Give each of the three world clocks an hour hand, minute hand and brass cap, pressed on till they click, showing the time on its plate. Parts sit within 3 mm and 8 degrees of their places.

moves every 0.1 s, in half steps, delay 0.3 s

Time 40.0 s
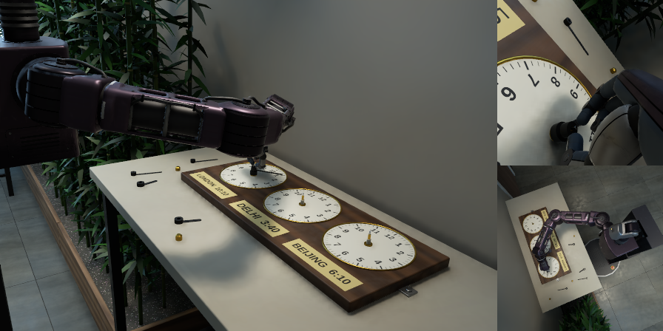C521 R507608525511599511449496586002t514528591i515550592m506537563r492534555l482533550e497558439

Rt500501499i500497499m500500499r500500499l500500499
R498500500t500502501i500501501m500500501r500500501l500500501
R498506500t500502500i500499500m500500499
R498510500500502500500t500501501i500501501m500500501
R498506500500508500500i500501500
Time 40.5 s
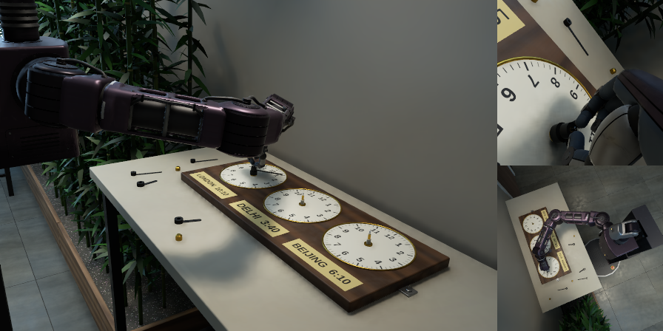C521 R507608525511599511449496586000t514529589i516547591m505537562r492534555l482533549e497558439

R498504500500516500500
R498504500500522500500i499502501
R498504500500524500500e502486488
R498504500500524500500
R498504500500524500500i499502502
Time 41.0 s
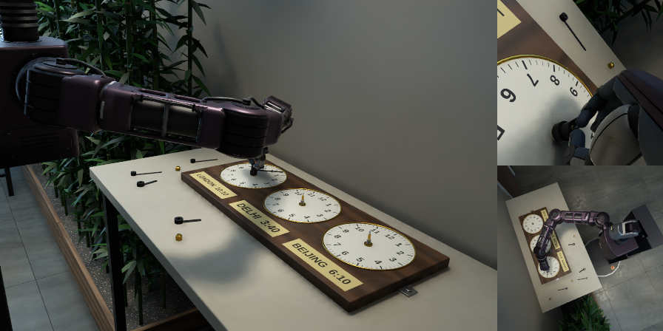C521 R507609525511599511455495589000t514531590i516548591m506536562r492534555l482533550e497558438

R498504500500522500500
R498504500500522500500t501499501
R498504500500524500500t501499502
R498504500498522500500
R498504502498514498500i499502502
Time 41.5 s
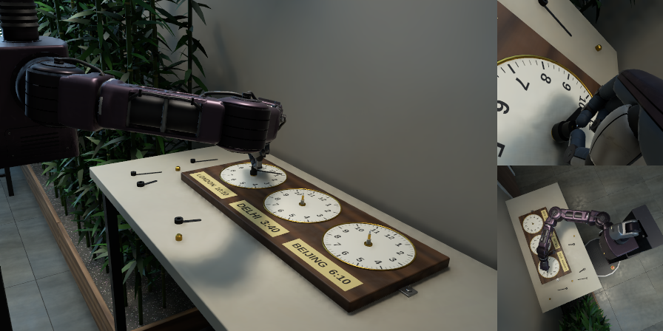C521 R507609525513599509474495597000t514531590i515548591m506536562r492534555l482533550e498555436

Rt500498501
Ri499502502
Ri499503502
Rt500498501
R498508500
